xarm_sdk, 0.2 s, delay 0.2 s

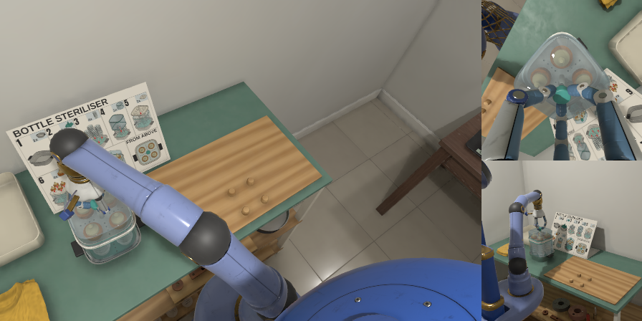R 508 257 249, 0 0 -100, 98 20 0, 21, tips 0 -18 145, 16 9 145, -17 9 145. Base. Camera 24 289 1111, 38 -42 -82, -58 -80 14
arm.set_servo_cartesian([508.0, 256.6, 249.1, -179.9, 0.1, 101.6])
arm.set_gripper_position(128)
arm.move_thumb(0.0, -18.2, 145.2)
arm.move_index(16.1, 9.0, 145.0)
arm.move_middle(-17.2, 9.1, 145.0)
base.move(0.0, 0.0, 0.0)

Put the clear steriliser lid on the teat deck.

arm.set_servo_cartesian([508.3, 256.7, 246.6, -180.0, 0.1, 101.6])
arm.set_gripper_position(169)
arm.move_thumb(0.0, -21.9, 145.6)
arm.move_index(19.4, 11.0, 145.6)
arm.move_middle(-20.5, 11.1, 145.6)
base.move(0.0, 0.2, 0.0)
